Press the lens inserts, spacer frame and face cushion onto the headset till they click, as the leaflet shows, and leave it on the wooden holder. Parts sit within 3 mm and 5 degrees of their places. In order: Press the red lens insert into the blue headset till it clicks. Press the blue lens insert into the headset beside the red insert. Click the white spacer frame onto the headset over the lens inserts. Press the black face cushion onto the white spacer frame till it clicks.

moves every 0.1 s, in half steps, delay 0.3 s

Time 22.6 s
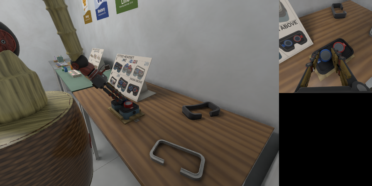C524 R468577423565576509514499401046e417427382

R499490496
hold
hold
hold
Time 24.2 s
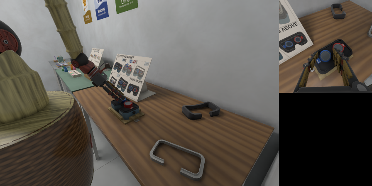C524 R468574423564576508513499401058e416425380

hold
R498498498500500500500
R501496494500500500540
R509486481500504500540
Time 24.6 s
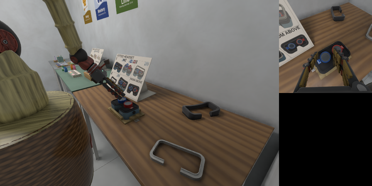C524 R468570423564576508513499401058e416421378

R522476463500508500540
R537478441500514502540
R548488420500518502540
R557496411500520502540
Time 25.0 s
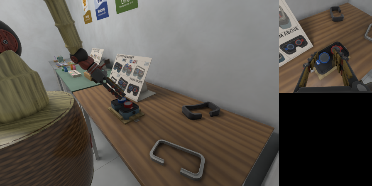C524 R469569421564577507512499401058e416420377

R560498408500520502540
R559502403498522502537
R558502405498522500500
R558506405498522500500
